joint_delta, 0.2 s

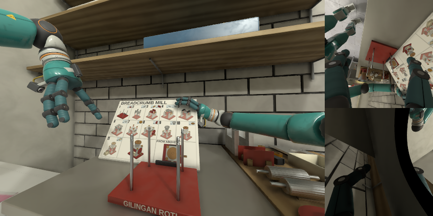R joints 56 52 -27 50 -12 62 28, 661 -282 235, 48 83 29, -79 26 55, 36, tips 0 -27 145, 12 26 146, -12 26 147. L joints 92 42 -49 68 -75 98 33, 531 68 196, -13 -41 -90, 96 -28 -1, 126, tips 0 75 146, 12 -74 147, -12 -74 147. Torso joints 481. Base. Head -20 -1. Camera 192 -31 211, 94 -34 2, -34 -94 0

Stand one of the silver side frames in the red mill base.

R498502501502501500500501t500500500i500500500m500500500 L500500500500500500500499i500499500m500501500 B500500500
